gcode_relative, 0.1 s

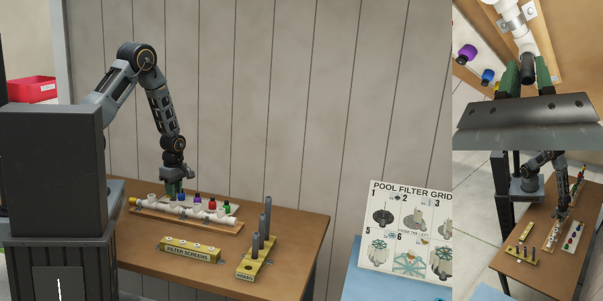R 309 -255 110, 0 0 -100, -79 61 0, 26. Base. Camera -1204 -368 774, 95 -5 -31, -4 -100 3

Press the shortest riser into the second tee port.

G91 G1 X0.0 Y0.0 Z0.0 A0.0 B0.0 C0.0 S29.8
